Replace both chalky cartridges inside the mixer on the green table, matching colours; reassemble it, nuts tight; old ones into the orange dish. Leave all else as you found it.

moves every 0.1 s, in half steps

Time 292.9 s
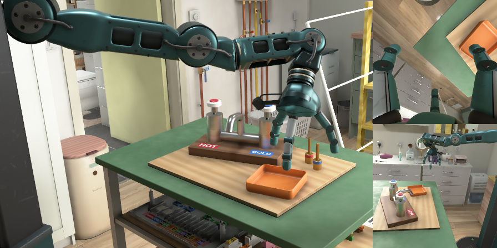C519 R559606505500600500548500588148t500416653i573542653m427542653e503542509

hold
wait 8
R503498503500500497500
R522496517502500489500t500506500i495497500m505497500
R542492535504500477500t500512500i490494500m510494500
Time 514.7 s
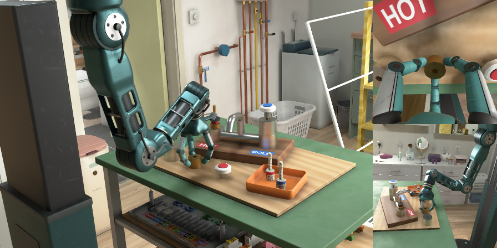C519 R498648599500600500521500402043t500471652i526515653m474515652e462614535

Rt500504498i493496497m505497498
Rt500509496i486492494m511493495
Rt500514495i482490492m516491493
Ri483490493
Rt500512496
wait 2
R500482500
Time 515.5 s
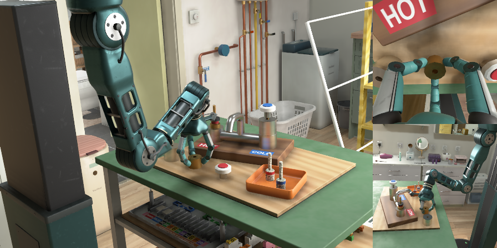C519 R498648599500600500521500402039t500473652i524514652m475514652e461614535

R500462500
R501440504500494500500
R506426511500486500500
R514412528500480500500
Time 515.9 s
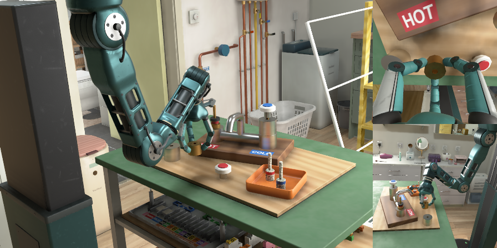C519 R499635601500600500527500404039t500473652i524514652m475514652e466612540

R523408545500476500500
R530412560504472499500
R538420570510470496500
R540424576513472493500
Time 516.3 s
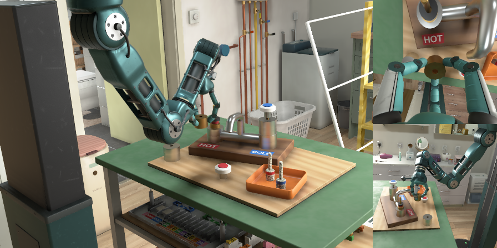C519 R506617614502600505546503411039t500473652i524514652m475514652e478604555

R540428579513472493500
R540432579507474496500
R538440576501476499500
R533462569489480503500
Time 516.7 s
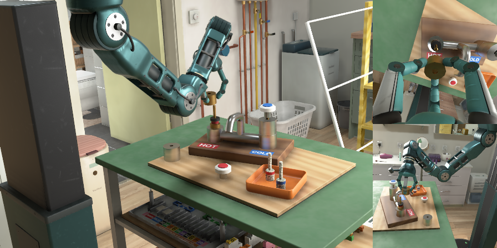C519 R513605629504600509560505420039t500473652i524514652m475514652e489589570

R529486556480484506500
R517508534486490506500
R506520511
R500516497
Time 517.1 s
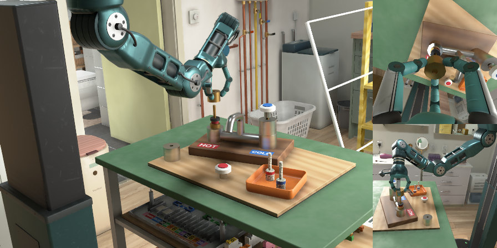C519 R517606637499600499567500425039t500473652i524514652m475514652e494579578

hold
hold
hold
R499518501
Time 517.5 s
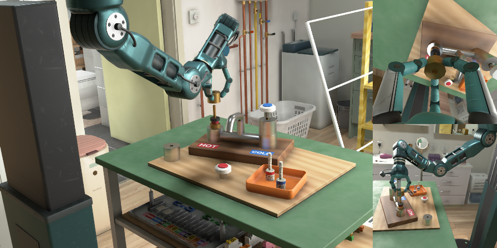C519 R517606636500600500566500425039t500473652i524514652m475514652e493579577

R499534501
R500540500
R500534500
R500528500
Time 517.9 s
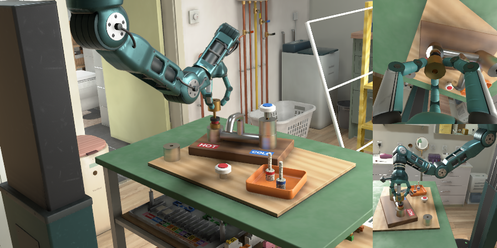C519 R517614636500600500566500425039t500473652i524514652m475514652e492582576

R500524500
R500516500
R500512500
hold
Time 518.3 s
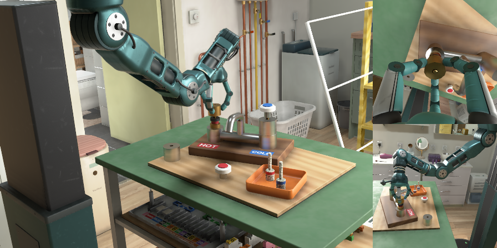C519 R517617637500600500566500425039t500473652i524514652m475514652e491584575

hold
hold
hold
R499514499
R500530500
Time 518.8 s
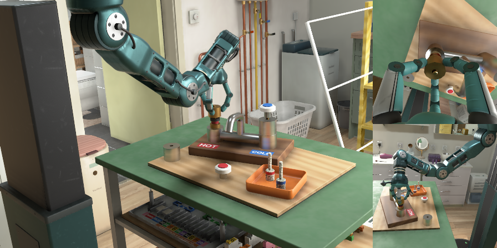C519 R517620636500600500566500425039t500473652i524514652m475514652e491584574

R500536500
R500532500
R500526500
R500518500
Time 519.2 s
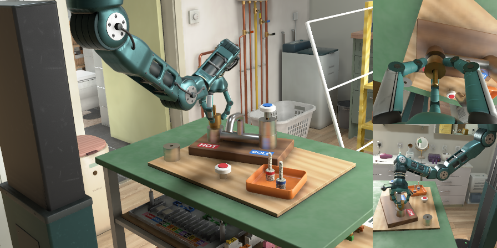C519 R517626636500600500566500425039t500473652i524514652m475515652e490586573

R500510500
hold
hold
R500506500499528499500
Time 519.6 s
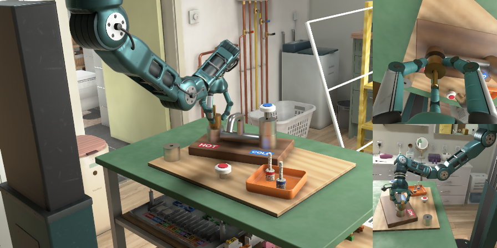C519 R517626636500600500565500424039t500473652i524514652m475515652e490586573

R500504500499554499500
R500504500500566500500
R500506500500568500500
R500506500500568500500
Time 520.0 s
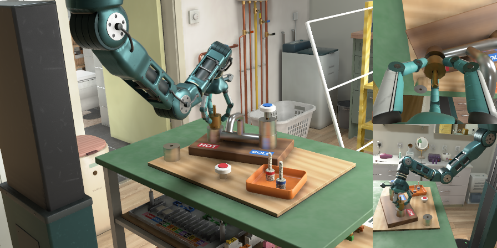C519 R517626636500600500530500405039t500473652i524514652m475514652e486592570

R499504501500570500500
R499504501500568500500
R499504501500564500500
R499504501500542500500
